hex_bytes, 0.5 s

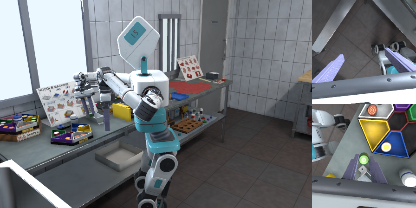R -461 639 1692, 22 97 -5, -95 23 22, 33. L -251 521 1227, 0 100 0, -16 0 99, 128. Base. Camera 1626, 0 32 95, 100 0 0

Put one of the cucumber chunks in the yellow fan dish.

C7A8219B3859808828C00800800800800800800000800800800
